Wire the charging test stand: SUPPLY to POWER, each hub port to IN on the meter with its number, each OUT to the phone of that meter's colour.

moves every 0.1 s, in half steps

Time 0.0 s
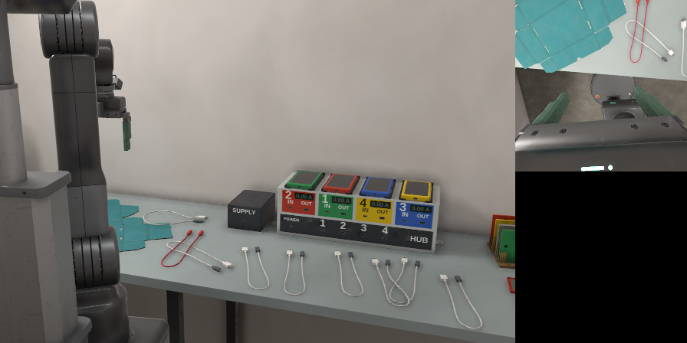C515 R403579599500600500599500485110e415503509

hold
B501496498
B503485491
B505469483
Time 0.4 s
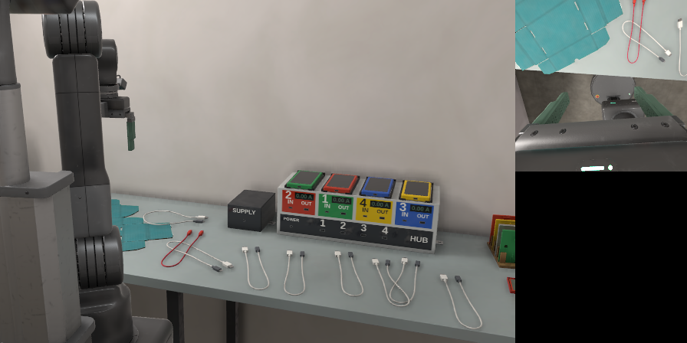C515 R408579599501600500599499483110e418503509

B507456476
B508447471
B509443468
B509443468
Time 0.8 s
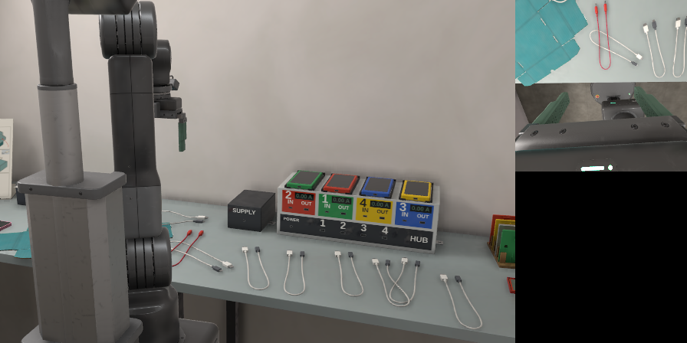C515 R443579599500600500597500475110e441503508

B508449471
B507459476
B505471483
R494500500 B502486492
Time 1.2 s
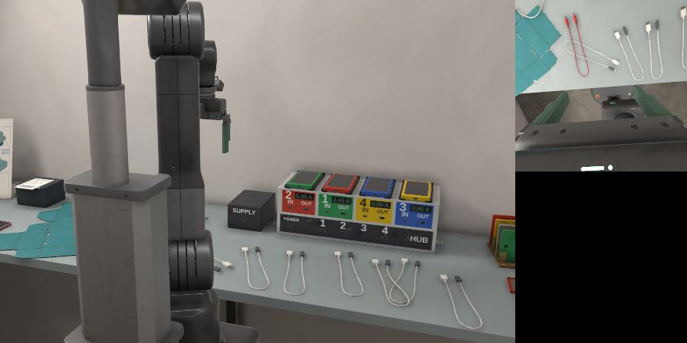C515 R466579597500600500595500469110e461503506

hold
hold
hold
hold
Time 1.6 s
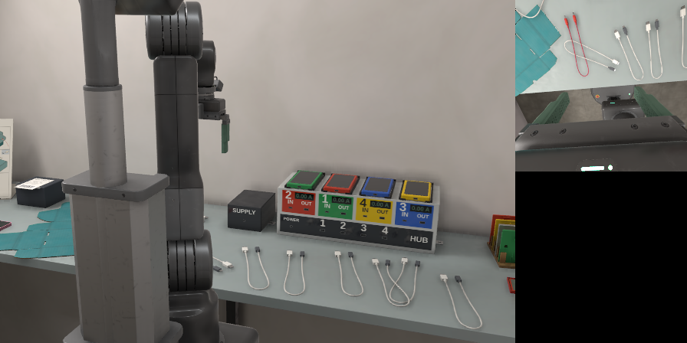C515 R465579597500600500595500469110e462503506

hold
hold
hold
R498510506502500499460
R497524516504498499460
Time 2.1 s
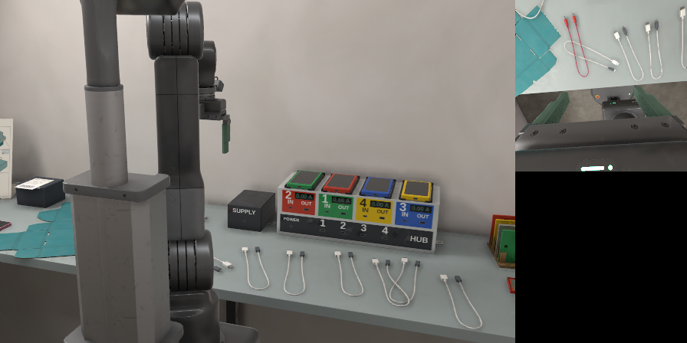C515 R465580597500600501595500469110e462503506

R496544528507498498460
R493560538511498497460
R491572547514496496460
R491580552516496496460
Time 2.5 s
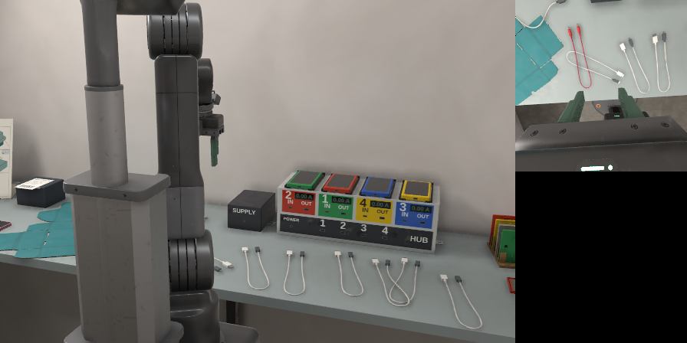C515 R464590604502600507595500470057e461503514

R490586555516496496473
R490586555516496494500
R488584557516496494500
R488584555518494497500
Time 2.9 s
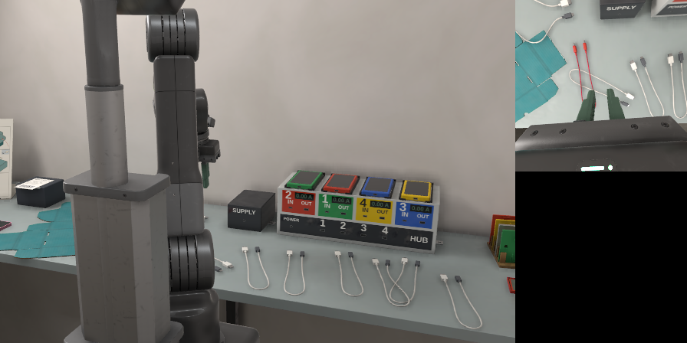C515 R462611618506598519596499473019e458506527

R490584555518494497500
R490584555518496497500
R490584555518496497500
R490582555518496497500
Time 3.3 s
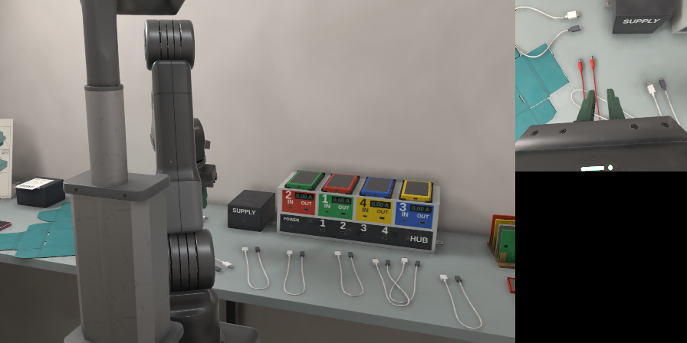C515 R460629630508595531597500477019e454512544

R490576549516496496500
R492564541513496498500
R494546529511498499500
R497530518508498500500
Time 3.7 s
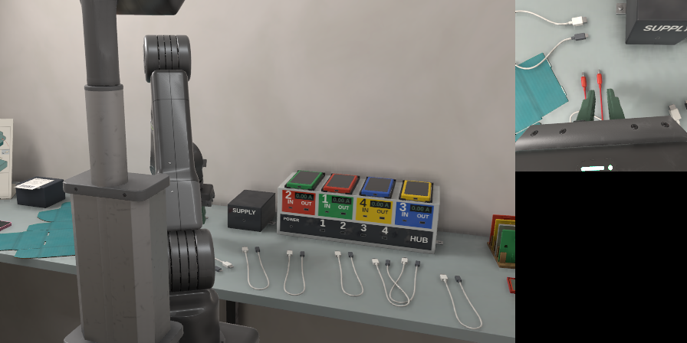C515 R458644640509591540598500479019e451519558

R498514508
hold
hold
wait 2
R502496499
